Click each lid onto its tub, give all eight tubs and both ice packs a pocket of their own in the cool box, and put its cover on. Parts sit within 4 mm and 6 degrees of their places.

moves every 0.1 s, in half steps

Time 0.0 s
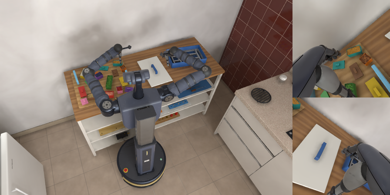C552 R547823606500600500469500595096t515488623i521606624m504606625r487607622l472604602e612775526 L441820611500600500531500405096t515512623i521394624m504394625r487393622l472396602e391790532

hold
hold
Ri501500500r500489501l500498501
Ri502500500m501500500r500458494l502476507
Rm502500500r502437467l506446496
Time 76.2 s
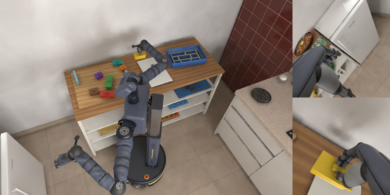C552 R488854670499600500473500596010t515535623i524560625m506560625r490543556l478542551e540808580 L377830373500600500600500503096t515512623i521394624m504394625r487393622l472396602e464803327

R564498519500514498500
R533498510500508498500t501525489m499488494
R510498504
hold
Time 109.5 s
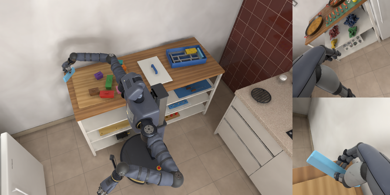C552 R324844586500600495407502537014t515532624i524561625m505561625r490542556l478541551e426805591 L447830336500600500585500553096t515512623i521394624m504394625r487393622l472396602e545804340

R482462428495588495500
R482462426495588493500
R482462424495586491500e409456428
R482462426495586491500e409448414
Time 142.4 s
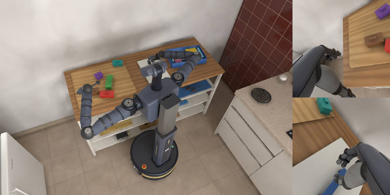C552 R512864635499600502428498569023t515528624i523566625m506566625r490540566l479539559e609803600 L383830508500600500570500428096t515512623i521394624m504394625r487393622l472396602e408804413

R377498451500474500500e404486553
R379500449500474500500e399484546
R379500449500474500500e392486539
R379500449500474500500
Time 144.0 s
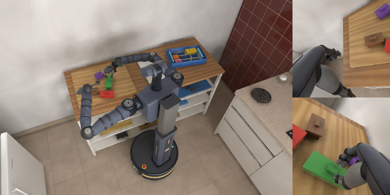C552 R414865593501600499400501503023t515528624i523566625m506566625r490540566l479539560e516807599 L383830508500600500570500429096t515512623i521394624m504394625r487393622l472396602e408804413

R492508497
R500502502500500502500
Re502492502
Le500498500
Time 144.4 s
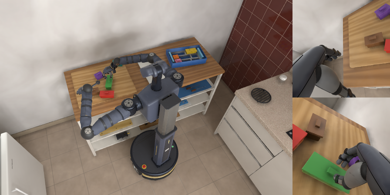C552 R412866593500600500400500501023t515528624i523566625m506566625r490540566l479539560e515807598 L383830508500600500570500428096t515512623i521394624m504394625r487393622l472396602e408805413

hold
hold
hold
hold
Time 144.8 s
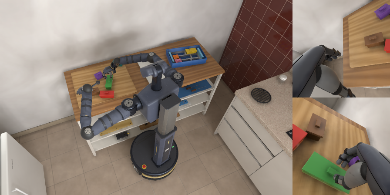C552 R412866593500600500400500501023t515528624i523566625m506566625r490540566l479539560e515806598 L383830508500600500570500428096t515512623i521394624m504394625r487393622l472396602e408804413

hold
R502500500
hold
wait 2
R502512500t500497500i500502500m500502500
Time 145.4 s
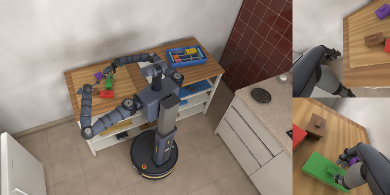C552 R412867593500600500400500501023t515528624i523566625m506566625r490540566l479539560e515806598 L383830508500600500570500428096t515512623i521394624m504394625r487393622l472396602e408804413

R502526500
R500532500
R500530500m500501500
R500524500
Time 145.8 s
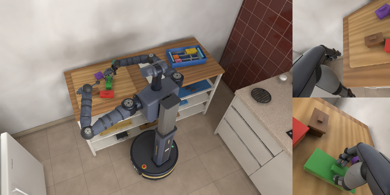C552 R413873593500600500400500501028t514525624i523568625m506568625r490540566l479539560e515810598 L383830508500600500570500428096t515512623i521394624m504394625r487393622l472396602e408804413

R500514500
hold
hold
Rt501508500i500493500m500492500
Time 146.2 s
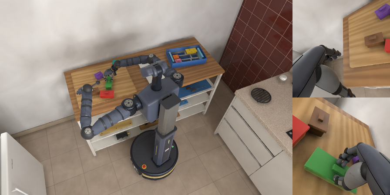C552 R412874593500600500400500501027t514525624i523568625m506568625r490540566l479539560e515811598 L383830508500600500570500428096t515512623i521394624m504394625r487393622l472396602e408804413

R500504500t501504500i500497500m500498500
Rt502513497i500495499m500495498r500500498l500500499
R500504500t503524492i499491497m500491496r500500497l500500497
Rt503529489i498487496m499487495l501500497
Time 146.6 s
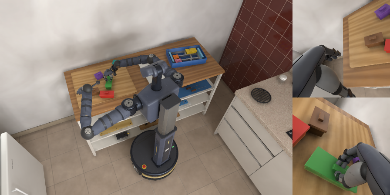C552 R413874593500600500400500501011t516535623i523561624m506561624r490540564l479539558e515811598 L383830508500600500570500428096t515512623i521394624m504394625r487393622l472396602e408804413

Rt502523491r500500497
R500492500t503523491i499488496m499489496r500500497l501501497
R500478500t503523490i499488496
R500446502t503524490i498487496m500488495r500500497l500500498
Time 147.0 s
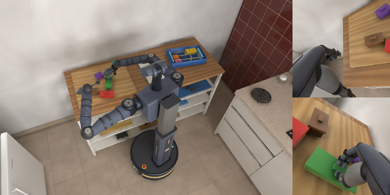C552 R413872593500600500400500501010t516536623i524561625m506561624r491540561l479540554e515810598 L383830508500600500570500429096t515512623i521394624m504394625r487393622l472396602e408804413

R502408502l500500498
R515400507500502500500r499500497l500500498
R537428519500506500500
R564464539500514500500e563466535
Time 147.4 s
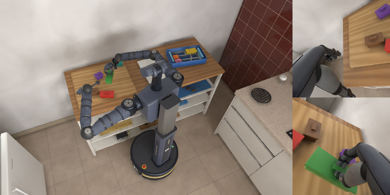C552 R418855596500600500400500505010t516536623i523561625m506561624r490540558l479540552e520801601 L383830508500600500570500428096t515512623i521394624m504394625r487393622l472396602e408804413

R590488558500520500500i499486495r500501499l500501499e586474543
R608498567500522500500e604482544
R616498568498524500500e609486537
R616498568498524500500t502524490i498487495r500501499l500501499e611486527
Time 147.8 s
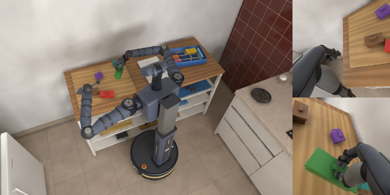C552 R441854610500600500403500522010t516536623i524561625m506561624r490541557l478541551e542797610 L383830508500600500570500428096t515512623i521394624m504394625r487393622l472396602e408804413

R614498568500524500500e610492519
R614498570500524498500e610494510
R616498570500524498500m499487494r500502499e603500503
R616500570500524498500e606504496
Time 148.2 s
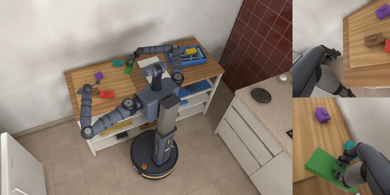C552 R466854626500600500408500540010t515536623i524561625m506561624r490542556l478542551e566796613 L383830508500600500570500428096t515512623i521394624m504394625r487393622l472396602e408804413

R616498568500524500500e601502489
R616498568500524500500e598502482
R614498570500524498500e589506479
R614500570498526498500e581510475
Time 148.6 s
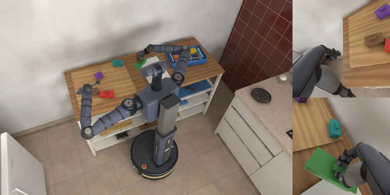C552 R491854641500600500417500556010t515536623i524561625m505561624r490543556l478542551e587797610 L383830508500600500570500428096t515512623i521394624m504394625r487393622l472396602e408804413

R614498570498526500500e576510472
R616498570500524500500e574510468
R616498570502524498500e564508468
R614498568500524498500e556510469
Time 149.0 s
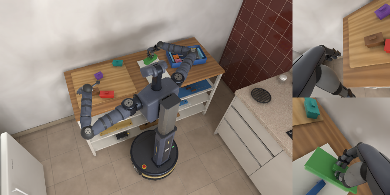C552 R517854657500600500429500571010t515536623i524561625m505561624r490543556l478542551e603799603 L383830508500600500570500428096t515512623i521394624m504394625r487393622l472396602e408804413

R614496568500524500500e547510472
R614498570500524500500e541506472
R614498570500524500500
R614498570500526498500
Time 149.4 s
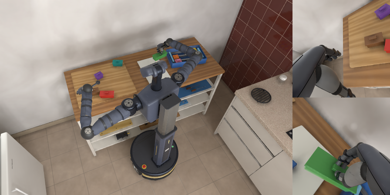C552 R542854672499600499443500582010t515536623i524561625m505561624r490543556l478542551e613801597 L383830508500600500570500428096t515512623i521394624m504394625r487393622l472396602e408804413

R616498568500526498500
R616498568500524500500
R614498570500524500500
R614498570502526498500
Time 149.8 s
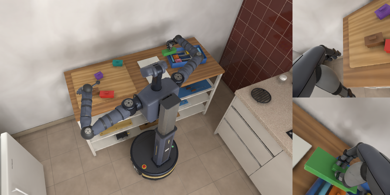C552 R567854687500600499460500592010t515536623i524561625m505561624r490543556l478542551e615803595 L383830508500600500570500428096t515512623i521394624m504394625r487393622l472396602e408804413

R614500568502524498500e486496512
R607500565502522500500e477494518
R592500558502520500500
R568506542500516498500
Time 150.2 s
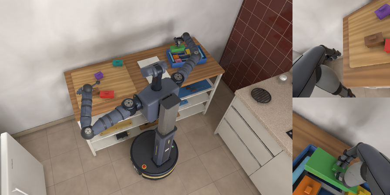C552 R589855701499600500475500597010t515536623i524561625m505561624r490543556l478542551e610803599 L383830508500600500570500429096t515512623i521394624m504394625r487393622l472396602e408804413

R537514522500510498500
R514514511
R504506503
hold
